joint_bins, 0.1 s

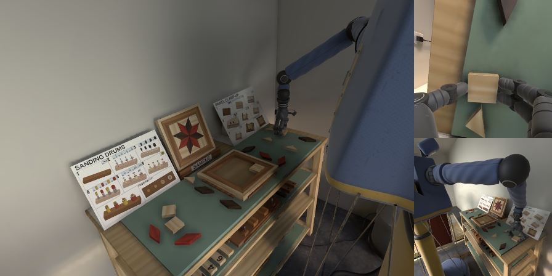R joints 88 84 -122 102 -57 -7 20, 503 -701 26, 0 -1 -100, 7 100 -1, 54, tips 0 -40 163, 15 37 164, -15 37 164. Torso joints 892. Camera 132 752 773, 49 -74 -46, -86 -51 -10

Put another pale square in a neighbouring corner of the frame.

128 128 128 128 128 128 128 88 128 128 130 128 128 130 128 128 130 128
